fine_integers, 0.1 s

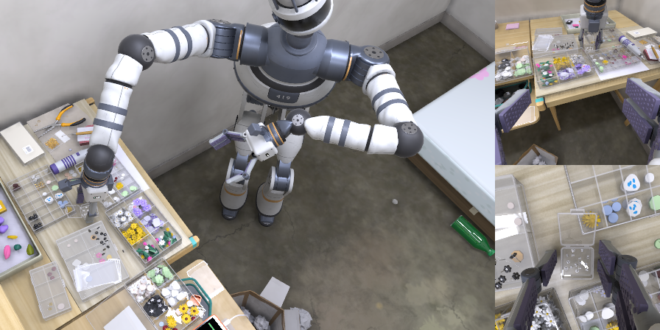R 510 -486 25, 12 -23 -97, -88 -47 0, 53. L 387 -148 170, 42 -78 -47, -88 -47 0, 110. Camera 1114 -130 1285, -55 4 -83, -12 98 13
51017,-48578,2501,25613,-15384,3386,5257,38682,-14777,17001,19871,-11902,11944,10998

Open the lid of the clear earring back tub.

51015,-48580,3501,25613,-15380,3389,5260,38689,-14762,16985,19871,-11902,11944,10998
